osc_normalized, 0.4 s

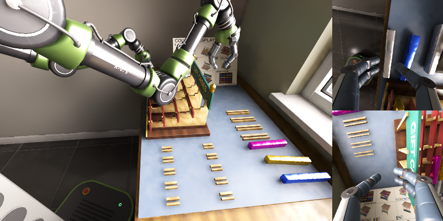R 561 -555 263, 0 0 -100, -35 94 0, 28, tips 0 -23 146, 12 22 147, -12 22 146. L 683 -129 90, 0 0 -100, 45 -89 0, 36, tips 0 27 146, 12 -26 147, -12 -26 147. Base. Camera -108 -528 523, 73 24 -64, 31 -95 1

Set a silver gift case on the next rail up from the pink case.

[0.000, 0.000, 0.000, 0.000, 0.000, 0.000, 0.56, 0.000, 0.000, 0.000, 0.000, 0.000, 0.000, 0.000, 0.000, 0.000, 0.008, -0.007, -0.056, 0.000, 0.000, 0.000, 0.43, 0.000, 0.000, 0.000, 0.000, 0.000, 0.000, 0.000, 0.000, 0.000, 0.000, 0.000, 0.000]
